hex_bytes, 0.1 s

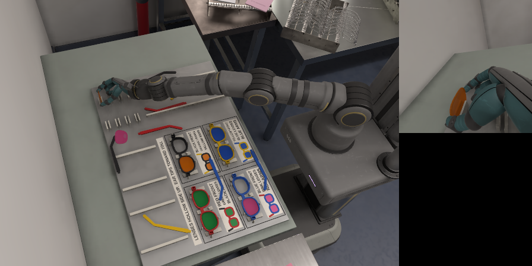R -234 1051 770, -78 50 -37, -36 11 93, 33, tips 13 8 104, 13 70 105, 5 36 62. Base. Camera 1088, 7 85 52, 100 -9 0

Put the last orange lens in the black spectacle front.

8117FA7F18008008009E2800800800800800800800800800800800800
